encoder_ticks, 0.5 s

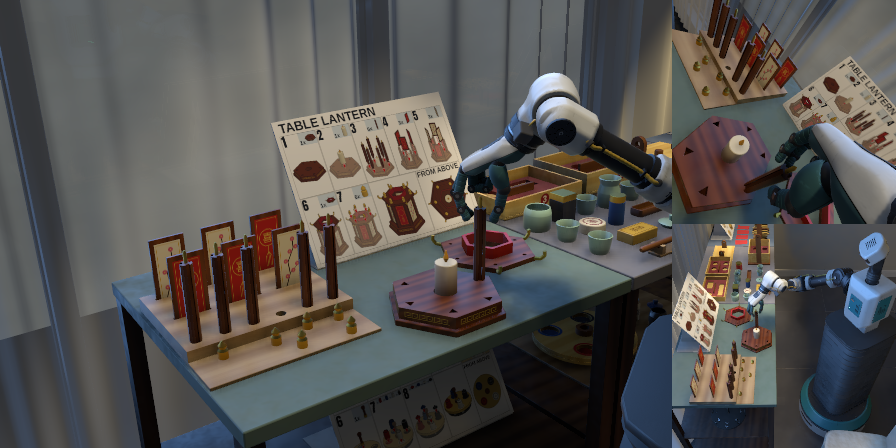R joints 17 52 124 47 -88 25, 470 -374 155, 2 0 -100, 100 2 2, 29, tips 15 25 125, 24 69 126, 6 69 125, -10 40 66, -21 39 59. Torso joints 332. Base. Camera 77 799 611, 47 -81 -36, -87 -48 -5
2238,2645,3454,2579,1047,2333,29,15,25,125,24,69,126,6,69,125,-10,40,66,-21,39,59,332,0,0,2048

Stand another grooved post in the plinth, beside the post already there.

2430,2519,3414,2556,856,2249,30,15,24,125,24,69,126,6,69,125,-10,40,66,-21,40,59,332,0,0,2048
